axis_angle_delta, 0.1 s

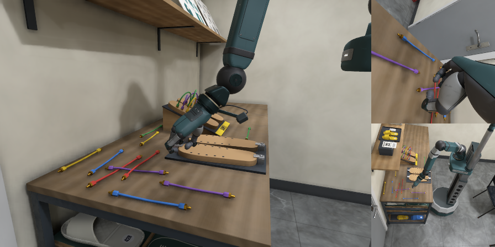R 516 328 83, 39 -19 -90, 38 92 -3, 13, tips 17 27 106, 17 66 107, 6 43 73. Base. Camera 219 822 307, 48 -84 -25, -87 -50 1

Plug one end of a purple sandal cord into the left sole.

position: 1.2 4.1 -2.4; rotation: -0.08 -0.62 0.78 8.3; gripper: 1.5; thumb: 0.0 -0.1 0.0; index: -0.1 0.1 0.0; middle: 0.0 0.0 0.1
base: 0.0 0.0 0.0
